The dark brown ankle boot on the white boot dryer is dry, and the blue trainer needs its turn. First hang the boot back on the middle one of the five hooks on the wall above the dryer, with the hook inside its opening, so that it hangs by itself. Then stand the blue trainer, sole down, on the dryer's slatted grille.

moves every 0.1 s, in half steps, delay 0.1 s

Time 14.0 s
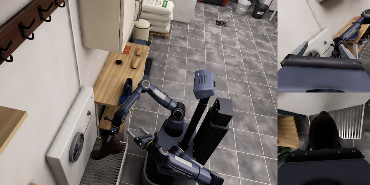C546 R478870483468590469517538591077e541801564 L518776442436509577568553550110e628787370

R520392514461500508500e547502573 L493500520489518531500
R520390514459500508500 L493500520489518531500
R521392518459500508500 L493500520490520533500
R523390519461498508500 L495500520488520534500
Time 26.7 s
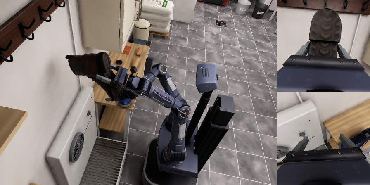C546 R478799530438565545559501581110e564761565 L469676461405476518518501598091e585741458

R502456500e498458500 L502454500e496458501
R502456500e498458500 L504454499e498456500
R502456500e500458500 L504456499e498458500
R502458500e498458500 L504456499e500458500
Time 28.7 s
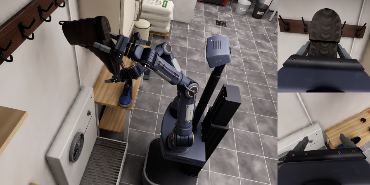C546 R478754530438565545559501581110e564715564 L469631461405476518518501598091e585696458

R502458500e498460500 L504456499e496460501
R502458500e498460500 L502454500e496458501
R502454500e500456500 L502452500e494456499
R502458500e500458500 L504456499e498458499
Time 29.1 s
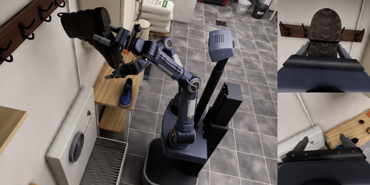C546 R478745530438565545559501581110e564706564 L469622461405476518518501598091e585687458

R502454500e500458500 L504454499e496458501
R504458499e498460500 L504456499e498458500
R502458500e498460500 L504456499e496458501
R502456500e498460500 L504454499e496458499
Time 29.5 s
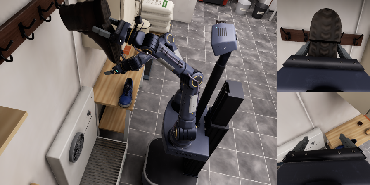C546 R478736530438565545559501581110e564697564 L469613461405476518518501598091e585678458

R502456500e498460500 L504454499e496460499
R502460500e498460500 L503458497e498458500
R502464500e496460501 L504464499e504458501
R504472499e497466503 L504470499e506462501
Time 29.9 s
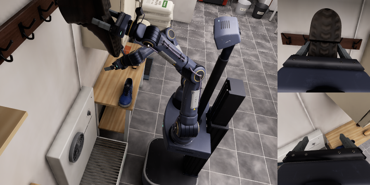C546 R477727530438565545559501581110e564688564 L469605460405476518518501598091e585669458

R504480499e499478502 L504478499e504474499
R502486500e498488500 L502484500e500486498
L502492500e496498501
R502496500
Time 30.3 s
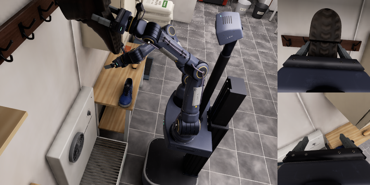C546 R478724530438565545559501581110e563683565 L469602461405476518518501598091e586663457

hold
hold
L500496500
L492496500500500502500
L480498501
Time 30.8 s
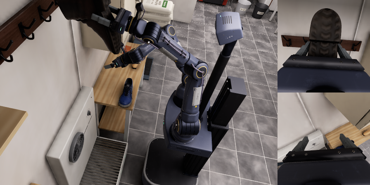C546 R478724530438565545559501581110e563683565 L468602461405476518518501598091e586664458

L472502503
L464506505
L458508506500500500500
L458512506
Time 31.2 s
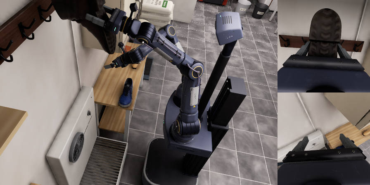C546 R478724530438565545559501581110e563683565 L462603461405476518518501598091e580664458

L461514508500500498500
L466514506
L472514505500500498500
L478514503
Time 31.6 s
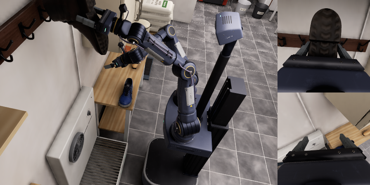C546 R477724530438565545559501581110e563683565 L453606463404477518518501598091e572666458

L483514504
L484514504501500504500
L484512504501500506500
L488510501502500508500
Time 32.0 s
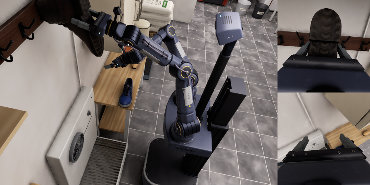C546 R478724530438565545559501581110e564683565 L447610464404477518518501598091e569667458

L492510500502500508500
L494508499502500508500
L496504501502500508500
L498504500501500506500
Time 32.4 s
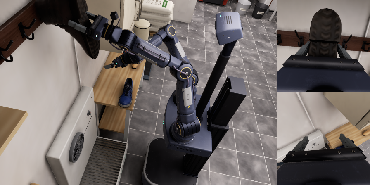C546 R478724530438565545559501581110e564683565 L445612465406472518518501598091e569666457

L498502500
L500500500500500502500
hold
hold
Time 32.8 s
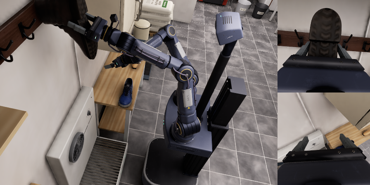C546 R478724530438565545559501581110e563683565 L444614465407468517518500598091e570665454

hold
L502498500500500500519
hold
hold
hold
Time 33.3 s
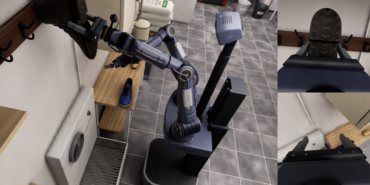C546 R478724530438565545559501581110e563683565 L444614465407468517517500598091e570665454

hold
hold
L505500497
L513500495
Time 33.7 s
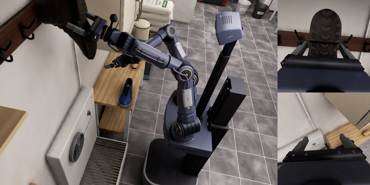C546 R478724530438565545559501581110e563683565 L444614465407468517518500598110e569665454

L523502494
L537504493
L547506491
L557508488
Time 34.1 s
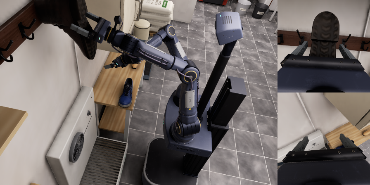C546 R478724530438565545559501581110e563683565 L449614464407468517518500598110e575663450

L561516481
L566528474
L567538469
L562546468
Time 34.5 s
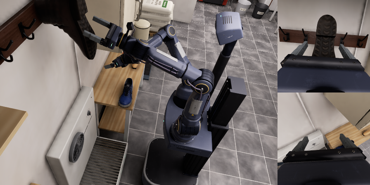C546 R478724530438565545559501581110e563683565 L460618460407468517517500598110e588659431

L554550468
L546552470e449562333
L540548472e450564372
L535528473
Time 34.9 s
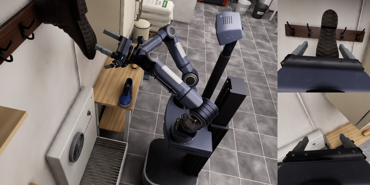C546 R477724530438565545559501581110e563683565 L473630453407468517518500598110e584668395

L525518486
L513506493
R502498501
L502498501
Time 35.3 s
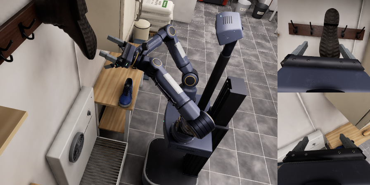C546 R478724530438565545559501581110e563683565 L477634450407468517518501598110e580675384

hold
hold
R502502500 L504502499
R502510501e500512500 L504508499e500512500
R502518501e500522500 L502516501e500520502
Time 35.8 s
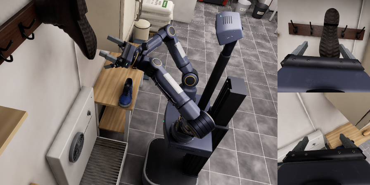C546 R477724530438565545559501581110e563683565 L477634450407468517518500598110e580675384

R502524501e500528500 L502524501e501526504
R502528500e500532500 L504528501e500530502
R502536500e500538500 L504538499e500538500
R502542500e500542500 L502542501e500542500
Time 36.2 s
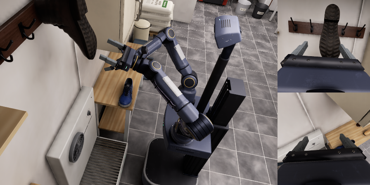C546 R477728530438565545559501581110e563688565 L477638451407468517518500598110e580680384

R502548501e499546502 L502548501e500544498
R504548501e499546502 L504548501e500544498
R502544501e500544502 L504544499e502542500
R502544500e500544500 L504544501e500542500
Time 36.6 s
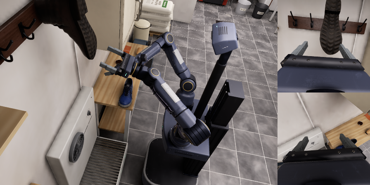C546 R477740530438565545559501581110e563698565 L477649451407468517518500598110e580689383

R502542500e500542500 L502542501e500542500
R502542500e500544500 L502542501e500542500
R502540501e500544502 L502540500e500542502
R502540501e500544502 L504540501e500542500
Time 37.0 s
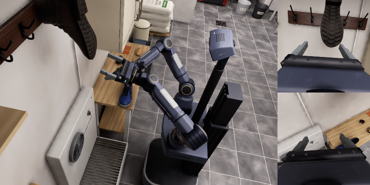C546 R477748530438565545559501581110e563707565 L477658450407468517518500598110e580699383

R502540501e500542500 L504540501e500542502
R502542500e500544500 L504542501e500542502
R502540500e500544500 L502540500e500542502
R502542500e500546502 L502542501e500544500
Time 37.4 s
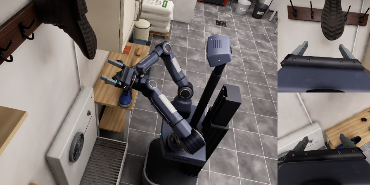C546 R477758530438565545559501581110e563716565 L477668450407468517518500598110e580708383

R502542501e500544502 L502542501e500542502
R502538501e500542502 L504538501e500540502
R502542501e500542500 L504542501e500542500
R502542500e500542500 L502540500e500542500
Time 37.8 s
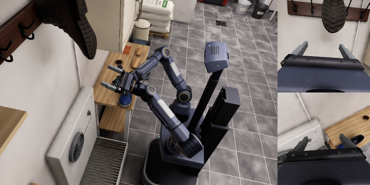C546 R477767530438565545559501581110e563725565 L477677451407468517518500598110e580717383

R502540500e500544500 L502540500e500542502
R502542500e500544502 L502542501e500542502
R502542501e500544502 L504542501e500542502
R502542501e499544502 L502542501e500542500
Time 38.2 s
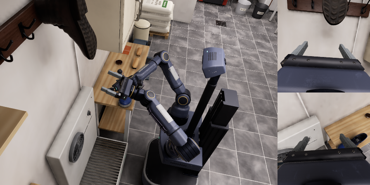C546 R477777530438565545559501581110e563734565 L477686450407468517518500598110e580726383

R502538500e500542500 L502540500e500542500
R502542500e500542500 L502542500e500542500
R502540500e500542500 L504538499e502542501
R502540501e500544502 L504538501e500542502
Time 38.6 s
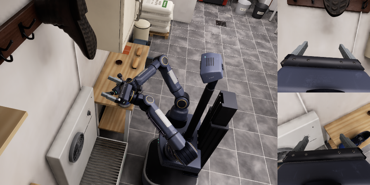C546 R478786530438565545559501581110e563743565 L477695450407468517518500598110e580735383

R502540501e500544502 L502540501e500542502
R502540501e500542502 L502542501e500542502
R502542500e500542500 L502542501e500542500
R502542500e500544500 L504540501e500542500
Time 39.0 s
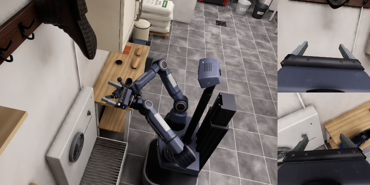C546 R478794530438565545559501581110e563752565 L477704450407468517518500598110e580744383

R502540500e498544500 L502540500e500542502
R502542501e500544500 L502542500e500542500
R502542501e500544500 L502542500e500542500
R502540500e500544500 L504540501e500542500
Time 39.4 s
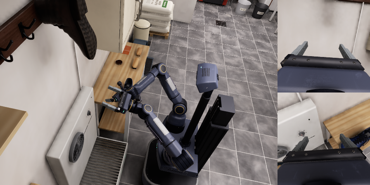C546 R478802530438565545559501581110e563761565 L477712450407468517518500598110e580753383

R502540500e500544500 L504540501e500542502
R500538500e500544500 L502538501e501542504
R500532502e502542500 L502532501e501540506
R502524500e502534500 L502524501e501532504
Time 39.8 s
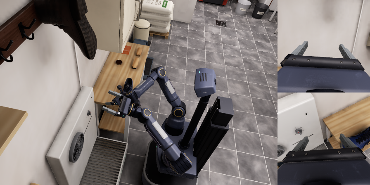C546 R478812530438565545559501581110e563771565 L477721450407468517518500598110e580762383

R502516500e500522500 L502514500e500520502
R502510500e500512500 L502508500e500510500
Le500504500
hold
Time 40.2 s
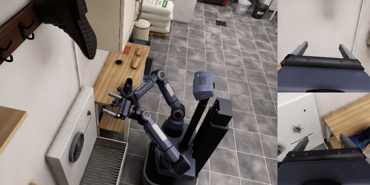C546 R478816530438565545559501581110e563776565 L477726450407468517518500598110e580767384

hold
hold
R504500509500502500500
R511502518500508500500
R519504537500518500500 L504500501
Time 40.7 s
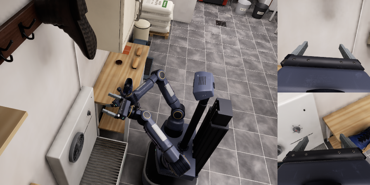C546 R478817531438565545559501581110e564776565 L477726450407468517518500598110e580767384

R527508551500526500500
R532508562498530500500
R535508568498534500500
R538510573500536498500
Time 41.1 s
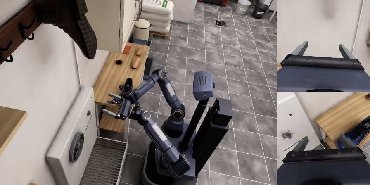C546 R483818541447565554572501569110e567774566 L477726450407468517518500598110e580768384

R541512576500538498500e512500516
R541510574500538498500e510502516
R540510571500538498500
R537510569500536500500
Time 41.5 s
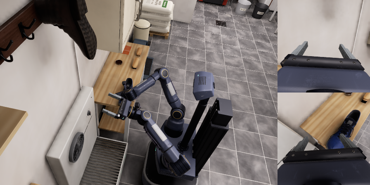C546 R490820554461566565586501551110e570774569 L477726451407468517518500598110e580767384

R538510571500536500500
R540510571498538500500
R543510574498540499500
R542510570500538498500
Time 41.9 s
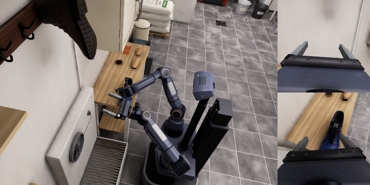C546 R499823571483566573598501522110e573773572 L477726451407468517518500598110e580767384

R539510569500536498500e511496503
R535510559500532500500
R531506552500528500500
R524506539500522500500
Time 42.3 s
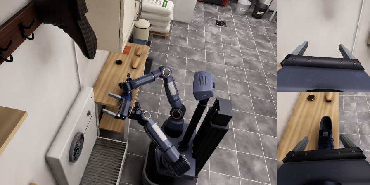C546 R507825585503567574600500496110e576773573 L477726451407468517518500598110e580767384

R513502521500512500500
R508500508
hold
R502500500500500500500
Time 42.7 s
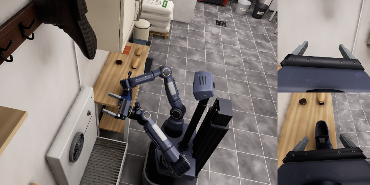C546 R510826591511567573599500485110e576773574 L477726451407468517518500598110e580767384

hold
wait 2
R500506498
R497516495
R494530493500498500500
